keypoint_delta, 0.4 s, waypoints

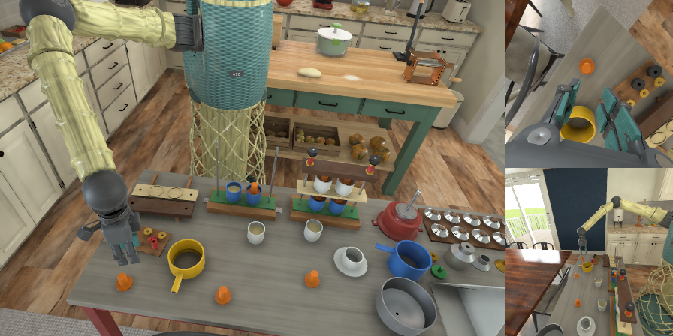R -279 699 441, 1 100 1, -26 -1 96, 40. Camera 1674, 5 66 75, 100 -7 0

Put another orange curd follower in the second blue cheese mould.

R471526477499499497500500498
